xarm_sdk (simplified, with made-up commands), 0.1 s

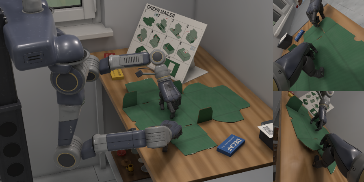R 439 -191 811, 32 24 -92, 62 68 39, 28, tips 16 17 106, 16 76 107, 6 43 74, -10 40 66, -21 39 59. L 523 -14 809, 1 0 -100, -2 100 0, 40, tips 15 -10 115, 15 -85 116, 6 -44 74, -10 -40 66, -21 -39 60. Base. Camera -191 -1319 1769, 35 79 -50, 91 -41 0
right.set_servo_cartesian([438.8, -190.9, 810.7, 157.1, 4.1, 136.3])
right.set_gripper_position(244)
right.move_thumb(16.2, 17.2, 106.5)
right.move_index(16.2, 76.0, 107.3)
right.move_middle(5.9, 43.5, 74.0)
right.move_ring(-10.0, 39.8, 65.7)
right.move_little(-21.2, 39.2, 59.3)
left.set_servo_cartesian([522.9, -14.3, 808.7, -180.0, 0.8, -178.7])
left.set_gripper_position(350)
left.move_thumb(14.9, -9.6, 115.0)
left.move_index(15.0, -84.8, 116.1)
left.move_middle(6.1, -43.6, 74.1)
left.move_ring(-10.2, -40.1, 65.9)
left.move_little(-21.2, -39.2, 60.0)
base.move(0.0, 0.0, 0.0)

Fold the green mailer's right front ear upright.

right.set_servo_cartesian([440.5, -191.6, 808.4, 157.0, 4.0, 136.3])
right.set_gripper_position(246)
right.move_thumb(15.4, 16.9, 106.4)
right.move_index(16.3, 76.0, 107.6)
right.move_middle(5.9, 43.5, 74.1)
right.move_ring(-10.1, 40.0, 65.4)
right.move_little(-21.0, 39.0, 59.0)
left.set_servo_cartesian([522.1, -14.0, 795.9, -180.0, 0.2, -178.8])
left.set_gripper_position(217)
left.move_thumb(13.8, -13.3, 116.2)
left.move_index(14.8, -85.0, 117.0)
left.move_middle(6.1, -43.5, 74.1)
left.move_ring(-10.2, -40.2, 65.8)
left.move_little(-20.9, -39.2, 59.9)
